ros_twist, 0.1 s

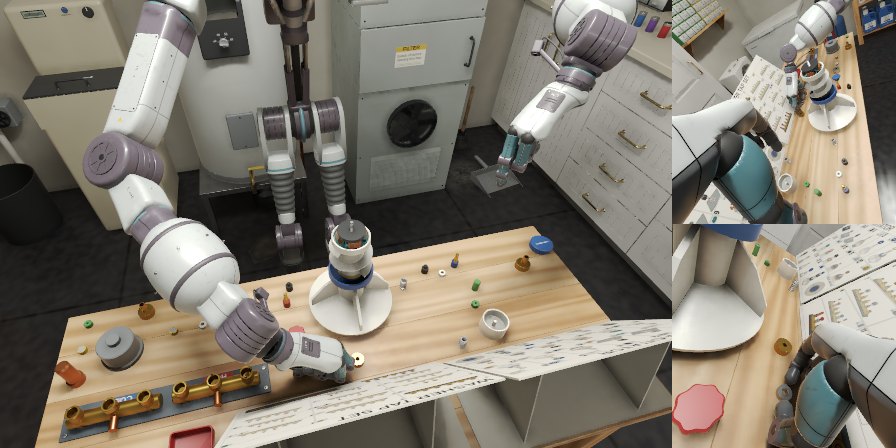R 715 -97 2, 0 1 -100, 26 97 1, 14, tips 24 34 133, 26 82 136, 9 54 93. L 527 360 330, 0 0 -100, -53 85 0, 56, tips 21 -6 153, 21 -110 155, 9 -54 92. Camera 1079 -138 835, -68 15 -72, 23 97 -2

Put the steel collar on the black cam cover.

right_twist: {linear: {x: 0.000, y: 0.000, z: 0.000}, angular: {x: 0.00, y: 0.00, z: 0.00}}
right_gripper: {position: 0.007}
right_thumb: {thumb_x: 0.000, thumb_y: 0.000, thumb_z: 0.000}
right_index: {index_x: 0.001, index_y: -0.014, index_z: -0.002}
right_middle: {middle_x: 0.000, middle_y: 0.000, middle_z: 0.000}
left_twist: {linear: {x: 0.000, y: 0.000, z: 0.000}, angular: {x: 0.00, y: 0.00, z: 0.00}}
left_gripper: {position: 0.056}
left_thumb: {thumb_x: 0.000, thumb_y: 0.000, thumb_z: 0.000}
left_index: {index_x: 0.000, index_y: 0.000, index_z: 0.000}
left_middle: {middle_x: 0.000, middle_y: 0.000, middle_z: 0.000}
